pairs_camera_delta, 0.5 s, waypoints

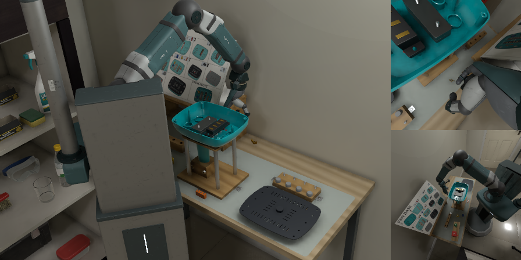R 182 -32 1878, 48 88 9, -70 32 64, 15, tips 17 26 106, 17 68 108, 6 44 75. Base. Camera 1194, -7 -84 -54

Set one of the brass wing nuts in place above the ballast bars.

position x=-3 y=+48 z=+35 rotation rx=-5.1 ry=-32.1 rz=-3.4 grip=-1 thumb thumb_x=+0 thumb_y=+0 thumb_z=+0 index index_x=+0 index_y=+0 index_z=+0 middle middle_x=+0 middle_y=+0 middle_z=+0 | base forward=+0 left=+0 turn_left=+0.0
